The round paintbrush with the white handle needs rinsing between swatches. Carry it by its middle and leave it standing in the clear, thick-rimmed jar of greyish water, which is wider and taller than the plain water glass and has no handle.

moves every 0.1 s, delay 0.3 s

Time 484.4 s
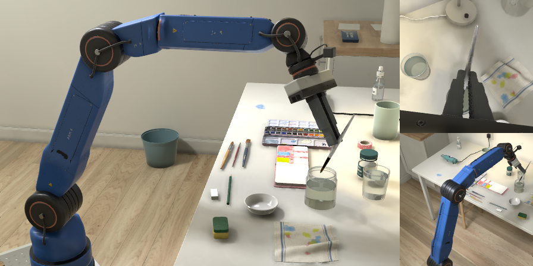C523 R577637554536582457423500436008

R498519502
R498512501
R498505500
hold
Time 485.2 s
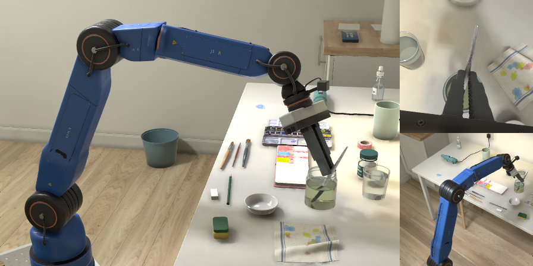C523 R576654555537582457424500435008

hold
R499497500
R499496500
R497492502
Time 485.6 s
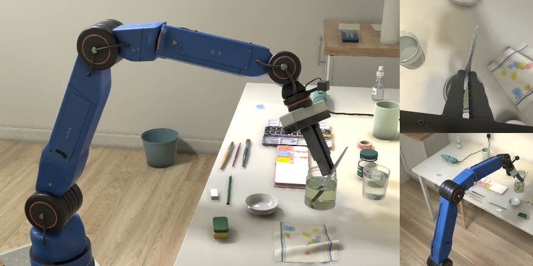C523 R576654555536583457424500435020

R495485505
R492475508
R489466511500500500524
R487458514
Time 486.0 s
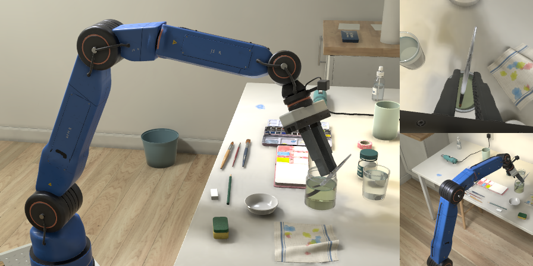C523 R576653556536583457424500435022

R486454515500500500538
R486456514
R488462512500500500513
R492472509
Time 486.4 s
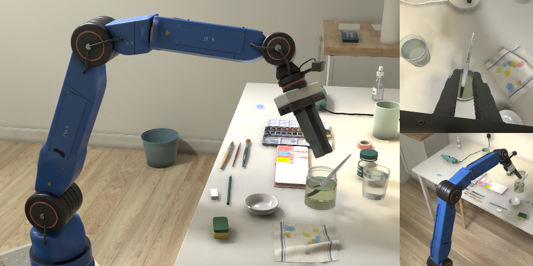C523 R571636562537582457424500435049

R494480506
R496489503
hold
hold
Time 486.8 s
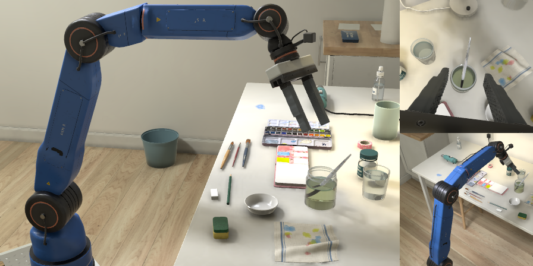C523 R568625565537582457424500435062

hold
hold
hold
hold
